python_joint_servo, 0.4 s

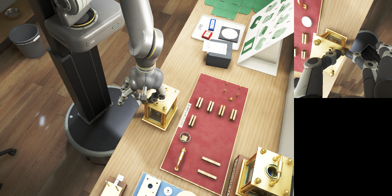R joints -15 21 -25 127 5 40 114, 473 -54 167, 0 0 -100, -83 -56 -1, 9, tips 0 -17 175, 30 96 175, 0 15 178, -30 98 175. Torso joints 871. Base. Camera 799 -410 885, -38 41 -83, 75 66 -1
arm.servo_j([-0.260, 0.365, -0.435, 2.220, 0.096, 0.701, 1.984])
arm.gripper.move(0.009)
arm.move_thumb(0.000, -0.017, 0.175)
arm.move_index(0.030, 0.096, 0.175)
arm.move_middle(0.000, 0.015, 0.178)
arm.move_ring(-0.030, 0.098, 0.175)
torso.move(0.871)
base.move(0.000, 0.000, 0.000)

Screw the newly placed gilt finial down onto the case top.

arm.servo_j([-0.363, 0.388, -0.549, 2.215, 0.165, 0.721, 2.510])
arm.gripper.move(0.000)
arm.move_thumb(0.000, -0.016, 0.174)
arm.move_index(0.030, 0.096, 0.176)
arm.move_middle(0.000, 0.012, 0.176)
arm.move_ring(-0.030, 0.097, 0.175)
torso.move(0.872)
